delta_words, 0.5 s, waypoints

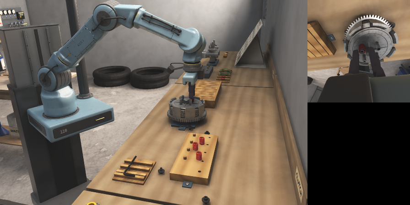R 131 355 1030, 0 100 0, -31 1 -95, 21. Base. Camera 460, -2 35 94, 100 5 0

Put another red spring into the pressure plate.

R left 2 up 9 near 160 tipnear 4 cw 14 tipright 6
